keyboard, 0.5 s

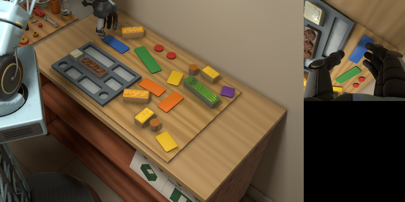R -204 1122 1437, 0 100 -1, 27 0 96, 59, tips 0 -42 176, 30 39 178, 0 40 178, -30 40 178. Base. Camera 1243, 1 75 66, 100 -2 0

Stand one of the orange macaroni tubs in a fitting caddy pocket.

> d103 f7 w74 q19 x1
